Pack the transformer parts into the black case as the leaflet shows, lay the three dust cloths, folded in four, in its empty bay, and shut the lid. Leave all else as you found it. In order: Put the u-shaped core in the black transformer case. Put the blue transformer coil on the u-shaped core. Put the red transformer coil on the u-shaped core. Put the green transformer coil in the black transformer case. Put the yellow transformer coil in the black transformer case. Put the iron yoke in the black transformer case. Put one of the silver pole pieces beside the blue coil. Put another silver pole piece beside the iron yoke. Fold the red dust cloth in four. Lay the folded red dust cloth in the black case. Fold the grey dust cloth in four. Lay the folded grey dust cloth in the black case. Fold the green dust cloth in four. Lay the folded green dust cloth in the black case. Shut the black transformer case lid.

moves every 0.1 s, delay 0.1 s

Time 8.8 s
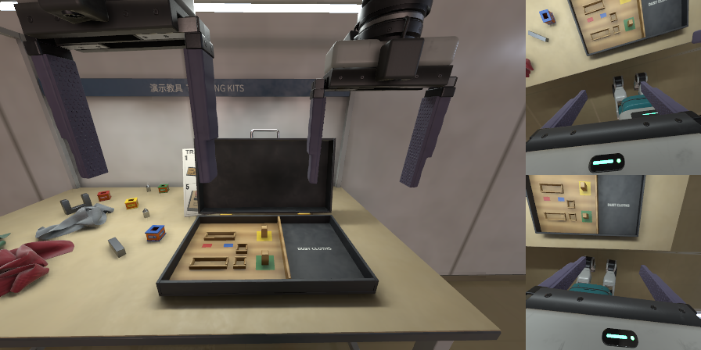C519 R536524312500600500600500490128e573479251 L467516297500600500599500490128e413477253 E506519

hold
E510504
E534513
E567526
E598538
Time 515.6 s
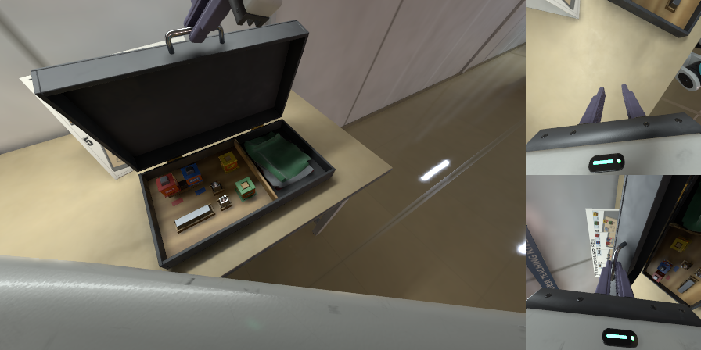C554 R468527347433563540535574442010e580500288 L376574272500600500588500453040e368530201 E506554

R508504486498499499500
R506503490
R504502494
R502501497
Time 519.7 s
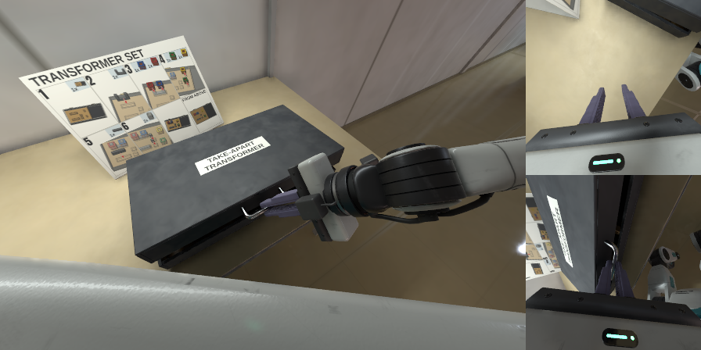C554 R501591293442578524543554428010e613519275 L376574272500600500588500453040e368530201 E506554

R501500499
R501503499499500500500
R501505499e498499501
R501505499
R501504499
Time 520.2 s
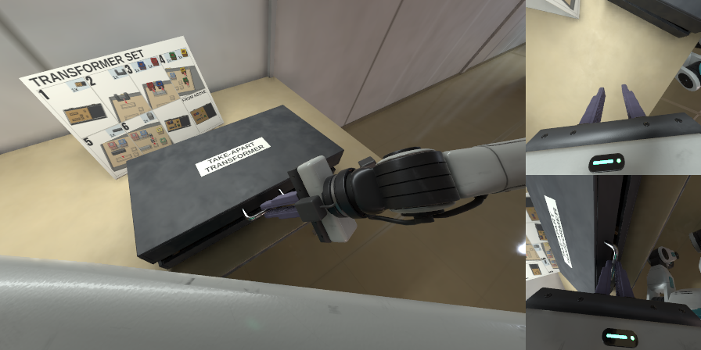C554 R501593292442578523543553427010e612520276 L376574272500600500588500453040e368530201 E506554

R501505499
R501505499499500499500
R501505499
R501504499
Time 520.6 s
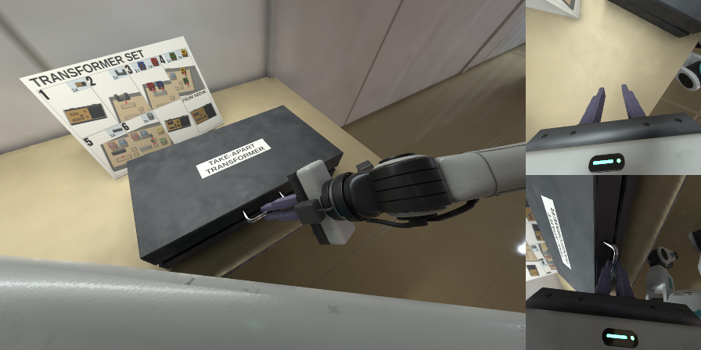C554 R501595292443579523544553427010e612521276 L376574272500600500588500453040e368530201 E506554

R501504499
R501504499
R501504499499500500500
R501503499
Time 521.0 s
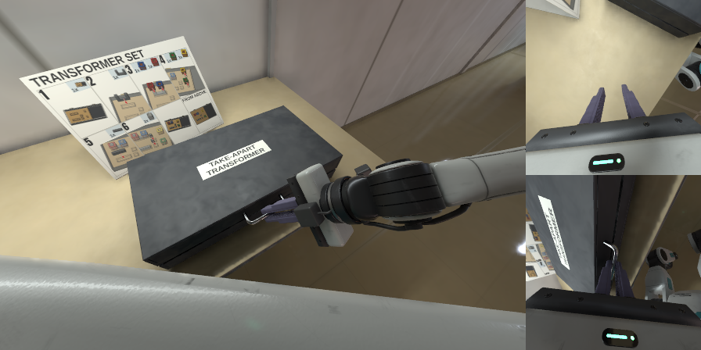C554 R501598292443579523544552427010e612523276 L376574272500600500588500453040e368530201 E506554

R501503499
R501503499
R501502499
R501502500499500499500
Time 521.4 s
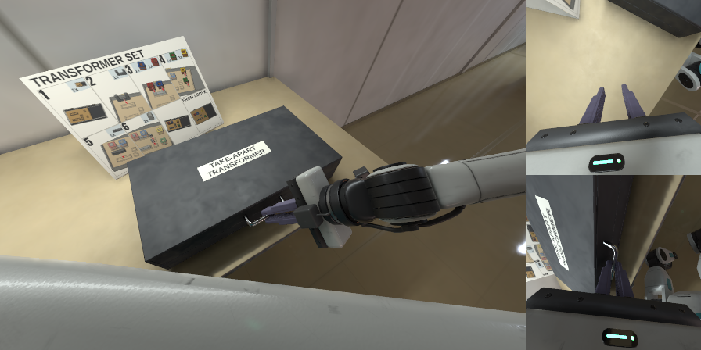C554 R501599292443579522544552427010e612524277 L376574272500600500588500453040e368530201 E506554

R501503499
R500499500500500500500
hold
hold
hold
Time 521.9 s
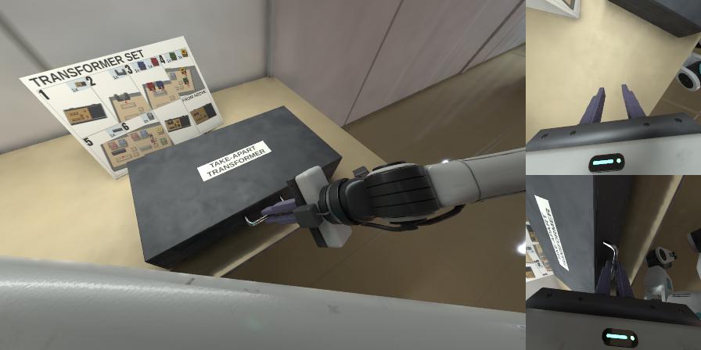C554 R501599292443579522544552427010e612524277 L376574272500600500588500453040e368530201 E506554

hold
hold
R500500500500500500514
hold
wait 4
